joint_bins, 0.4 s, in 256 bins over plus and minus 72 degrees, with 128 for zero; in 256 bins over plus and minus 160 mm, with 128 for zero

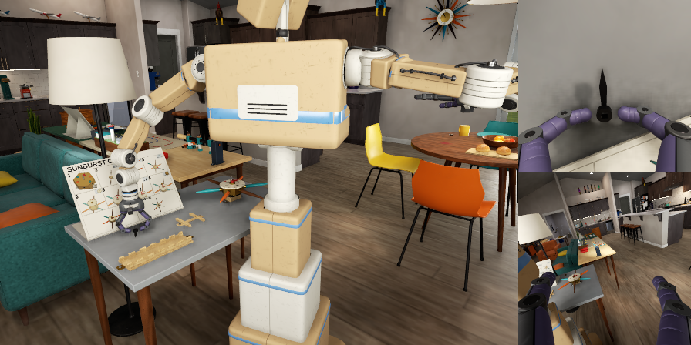R joints 105 123 -100 101 -56 70 144, 234 -452 494, 54 83 -14, 79 -56 -27, 126, tips 0 -74 146, 0 74 147. L joints -12 64 -118 62 36 -4 54, -139 568 -2, 0 1 -100, -67 74 0, 30, tips 0 24 130, 0 -23 130. Torso joints 697. Base. Camera -1069 -385 637, 87 38 -31, 40 -92 -2

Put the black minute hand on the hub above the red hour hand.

128 128 128 128 128 128 128 255 128 128 128 128 128 128 128 128 128 128 128 128 128 42 128 123 128 128 132 128 128 128 128 128
